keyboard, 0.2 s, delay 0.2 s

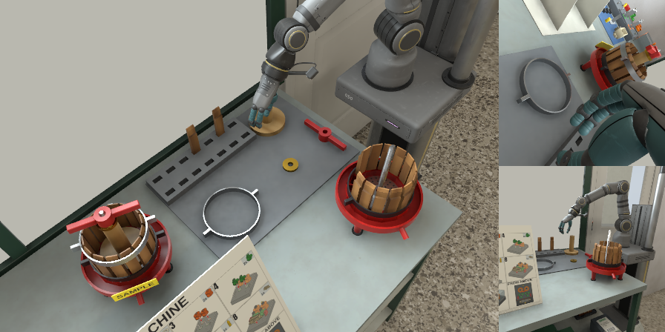R -17 833 763, -12 99 9, -57 1 -82, 27, tips 12 19 104, 20 59 105, 6 59 105. Base. Camera 1024, -5 80 59, 100 6 0

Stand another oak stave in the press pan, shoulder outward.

> a18 f3 w14 k1 e12 l1 x1
